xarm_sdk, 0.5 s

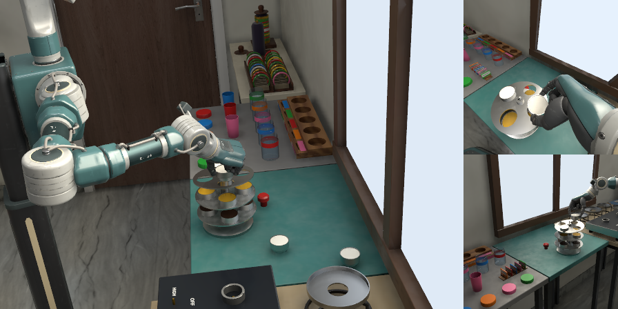R 410 -316 1006, 0 47 -88, 100 0 0, 29, tips 14 17 124, 15 75 125, 7 45 62, -11 42 56, -22 42 51. Base. Camera 23 -1631 1745, 26 85 -46, 94 -34 -9
arm.set_servo_cartesian([409.6, -316.4, 1006.2, -180.0, -28.2, 89.8])
arm.set_gripper_position(252)
arm.move_thumb(14.3, 16.6, 124.4)
arm.move_index(14.8, 75.0, 125.3)
arm.move_middle(6.6, 45.2, 62.3)
arm.move_ring(-10.5, 42.5, 55.6)
arm.move_little(-21.9, 41.6, 50.6)
base.move(0.0, 0.0, 0.0)

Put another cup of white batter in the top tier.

arm.set_servo_cartesian([411.2, -313.5, 998.0, -180.0, -28.2, 89.8])
arm.set_gripper_position(119)
arm.move_thumb(15.1, 29.1, 123.0)
arm.move_index(16.1, 63.0, 123.4)
arm.move_middle(6.7, 44.4, 62.9)
arm.move_ring(-10.8, 42.8, 55.3)
arm.move_little(-21.5, 41.5, 50.6)
